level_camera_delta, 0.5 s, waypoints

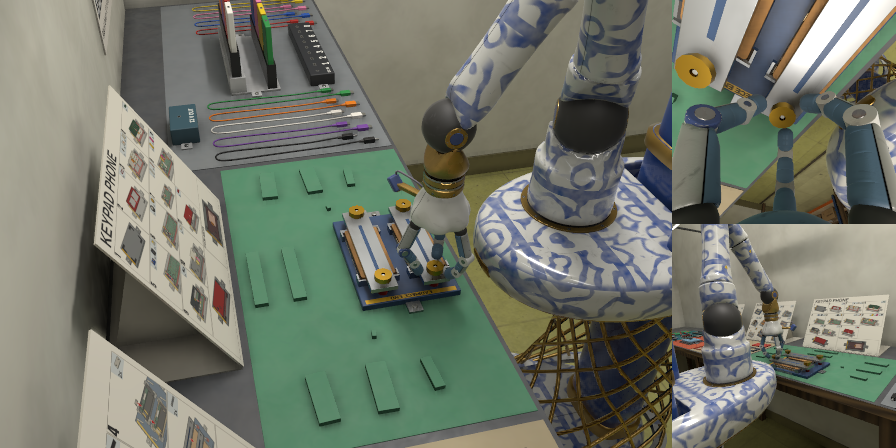R 152 715 810, 1 100 1, 96 -1 27, 39, tips 0 -28 146, 24 12 146, -22 15 146. Base. Camera 768, -1 62 79, 100 1 0

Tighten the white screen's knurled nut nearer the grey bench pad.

R499481505500495501501t500500501i500501501m499499500 B500500500
